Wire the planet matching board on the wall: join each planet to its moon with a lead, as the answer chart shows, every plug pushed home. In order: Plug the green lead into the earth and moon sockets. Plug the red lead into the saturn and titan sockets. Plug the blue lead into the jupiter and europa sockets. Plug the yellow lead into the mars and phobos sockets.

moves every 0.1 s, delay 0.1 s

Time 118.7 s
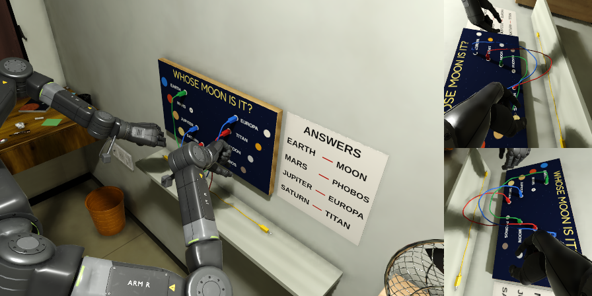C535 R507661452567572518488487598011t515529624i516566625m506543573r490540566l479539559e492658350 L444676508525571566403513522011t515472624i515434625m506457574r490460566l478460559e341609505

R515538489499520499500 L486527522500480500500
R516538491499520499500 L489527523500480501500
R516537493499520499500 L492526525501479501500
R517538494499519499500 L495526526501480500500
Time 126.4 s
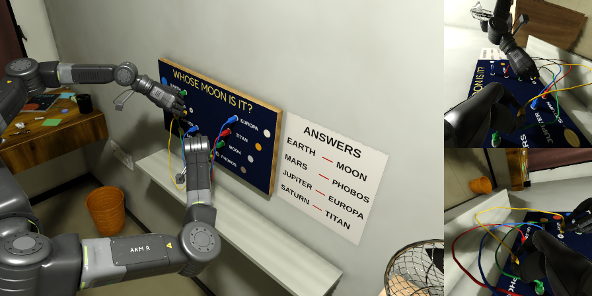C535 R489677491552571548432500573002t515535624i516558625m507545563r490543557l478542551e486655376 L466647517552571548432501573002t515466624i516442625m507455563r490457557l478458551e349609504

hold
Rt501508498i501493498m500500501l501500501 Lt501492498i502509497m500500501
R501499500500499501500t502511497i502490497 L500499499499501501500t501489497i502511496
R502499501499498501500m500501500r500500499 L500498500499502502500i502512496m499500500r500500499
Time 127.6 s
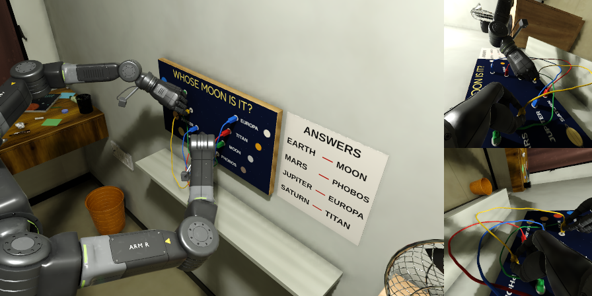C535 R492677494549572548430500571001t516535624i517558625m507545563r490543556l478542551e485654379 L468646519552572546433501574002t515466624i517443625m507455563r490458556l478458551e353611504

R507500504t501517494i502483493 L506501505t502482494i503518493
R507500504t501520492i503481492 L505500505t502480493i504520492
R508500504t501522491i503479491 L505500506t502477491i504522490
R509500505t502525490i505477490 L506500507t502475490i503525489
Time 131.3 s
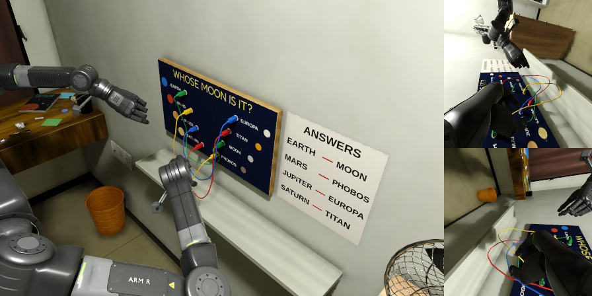C535 R476678462550572548430500572011t515528625i515566626m506543574r490540566l479539559e491660351 L435647505552572546433501574012t515472624i515435625m506457574r490460567l479461560e319610502

hold
hold
hold
hold
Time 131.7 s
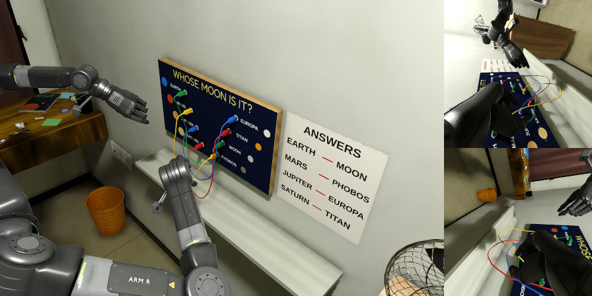C535 R476678462550572548430500572011t515528625i515566626m506543574r490540566l479539559e491660351 L435647505552572546433501574012t515472624i515435625m506457574r490460567l479461560e319610502

done
